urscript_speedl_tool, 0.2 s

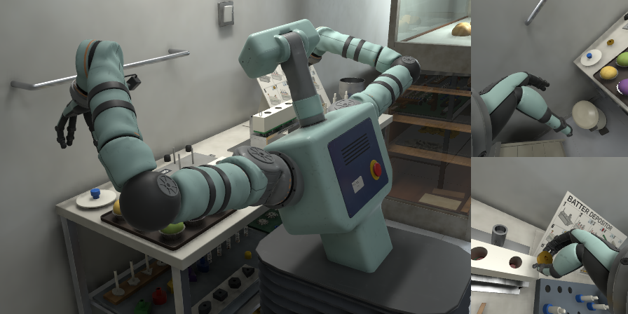R 199 393 1672, -15 98 -9, -51 0 86, 22, tips 13 22 104, 20 57 105, 5 57 105. L -319 319 905, 0 100 0, 85 0 -53, 81, tips 13 10 103, 18 -89 104, 3 -90 105. Base. Camera 592, -1 37 93, 100 4 0

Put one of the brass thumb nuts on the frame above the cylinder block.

speedl(in_tool([-0.018, 0.001, 0.083, 0.00, 0.00, 0.00]), a=5) # right
rq_move(233) # right
set_thumb([0.000, 0.000, 0.000]) # right
set_index([0.000, 0.000, 0.000]) # right
set_middle([0.000, 0.000, 0.000]) # right
speedl(in_tool([-0.001, -0.002, 0.001, 0.00, 0.00, 0.00]), a=5) # left
rq_move(0) # left
set_thumb([0.000, 0.000, 0.000]) # left
set_index([0.000, 0.000, 0.000]) # left
set_middle([0.000, 0.000, 0.000]) # left
set_base([0.000, 0.000, 0.00])
